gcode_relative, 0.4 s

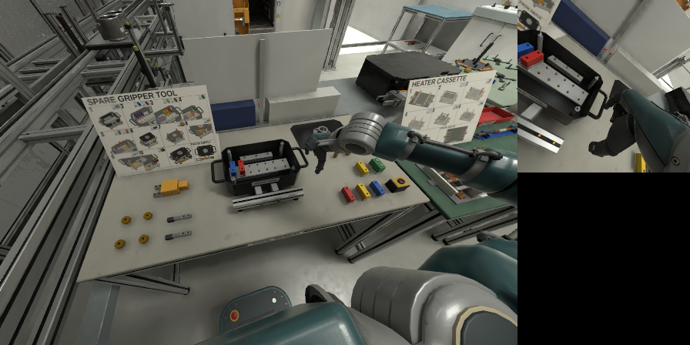R 444 -312 987, 0 2 -100, 100 -7 0, 48, tips 15 4 125, 15 90 125, 6 44 74, -10 40 66, -22 39 59. Base. Head -17 52. Camera 124 -27 1423, 59 -18 -79, -29 -96 0

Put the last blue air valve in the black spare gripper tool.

G91 G1 X-40.5 Y-85.2 Z-0.5 A-0.3 B0.0 C-0.4 S48.3
